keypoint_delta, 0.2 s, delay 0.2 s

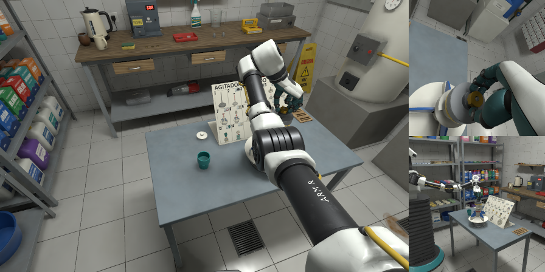R 297 429 593, 0 100 0, 100 0 -10, 26, tips 8 27 124, 24 67 126, 5 69 126, -10 43 56, -22 42 51. Base. Head -18 42. Camera 733, 1 70 72, 100 -1 0

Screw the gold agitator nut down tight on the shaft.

R499500500493499499507499498t506495501i499503500m501502499r500497508l500498506 B500500500
